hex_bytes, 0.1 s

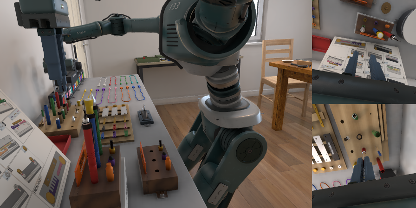R -404 220 963, 1 100 0, -98 1 -21, 4. L -180 62 417, -1 100 1, 16 1 -99, 27. Base. Camera 354, -1 30 95, 100 5 0

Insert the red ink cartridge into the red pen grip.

8048037FC8098047FED32800800800800800800C03800800800
